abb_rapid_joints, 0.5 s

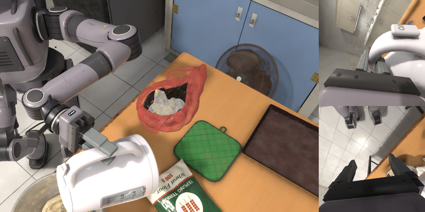R joints 121 -4 -81 77 -61 102 -93, 336 66 291, 0 0 -100, 0 100 0, 94. L joints 111 49 -103 100 -159 100 14, 581 411 333, 64 76 -12, 11 -24 -97, 23. Torso joints 265. Camera 885 479 915, -58 8 -81, 11 99 1
T_ROB_R: MoveAbsJ [121.0,-3.7,-81.1,77.5,-60.6,102.1,-93.3], vmax, fine, tool0;
T_ROB_R: g_MoveTo 94.0;
T_ROB_L: MoveAbsJ [111.4,48.7,-102.6,100.5,-159.1,100.2,13.7], vmax, fine, tool0;
T_ROB_L: g_MoveTo 23.0;
Set_torso [265.1];

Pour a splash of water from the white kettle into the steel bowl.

T_ROB_R: MoveAbsJ [121.0,-3.5,-81.1,77.8,-60.6,102.0,-93.0], vmax, fine, tool0;
T_ROB_L: MoveAbsJ [112.7,48.2,-104.2,100.4,-158.8,100.2,13.5], vmax, fine, tool0;
T_ROB_L: g_MoveTo 13.5;
